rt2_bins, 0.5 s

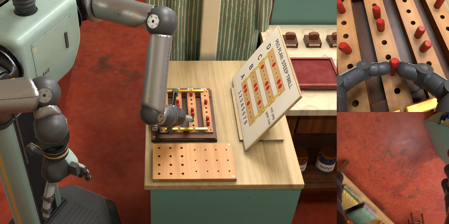R 421 -383 282, 0 0 -100, 0 100 0, 126, tips 0 -75 145, 23 74 147, 0 74 147, -23 74 147. L 448 257 31, -11 74 -66, 99 16 1, 6, tips 0 14 129, 23 -95 136, 0 -10 131, -23 -95 135. Base. Camera 1007 -999 1300, -32 67 -67, 90 44 1

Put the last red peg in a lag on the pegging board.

0 128 128 128 128 128 128 0 128 128 128 128 128 128 128 128 128 128 128 128 129 124 126 128 128 128 250 128 128 128 128 128 128 128 128 128 128 128 128 128 128 128
